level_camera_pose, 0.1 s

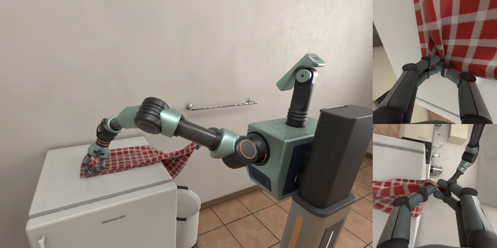R 74 520 1060, -55 -6 -83, 21 -98 -7, 0, tips 0 -9 142, 12 13 146, -12 3 142. L -423 548 789, -43 90 -13, 86 44 25, 0, tips 0 9 144, 12 1 146, -12 1 143. Camera 1419, 1 35 94, 100 -4 0
R518630515445494417521402493000t500500500i500500500m500500500 L394637447457590487586544525000t500500500i500500500m500500500

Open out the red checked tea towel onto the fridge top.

R518630515445494417521402493036t500481503i500513500m500519504 L394638447458590487586544525000t500472482i500524484m500518489
